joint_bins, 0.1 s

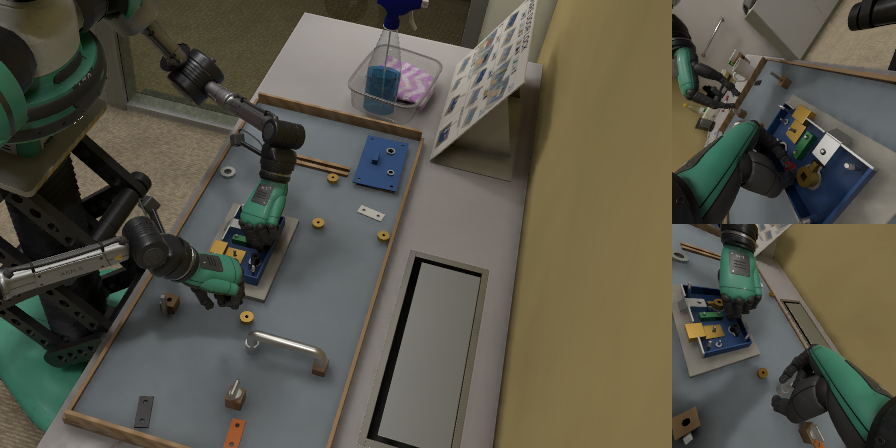R joints 40 72 -47 123 63 -51 13, 451 -205 862, 0 1 -100, 82 58 1, 10, tips 15 29 125, 15 64 126, 6 43 74, -10 41 66, -22 40 59. L joints 34 17 -37 95 59 -81 -67, 455 -3 794, 19 -4 -98, 24 97 1, 3, tips 16 -32 124, 16 -55 126, 7 -45 63, -10 -43 56, -22 -42 51. Torso joints 245. Base. Camera 766 -883 1838, -13 68 -72, 96 27 8

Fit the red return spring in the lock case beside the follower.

128 128 128 128 128 128 128 27 128 128 128 128 128 128 128 128 128 128 128 128 128 128 128 128 128 128 128 128 128 128 11 128 128 128 128 128 128 128 128 128 128 128 128 128 128 128 128 128 128 128
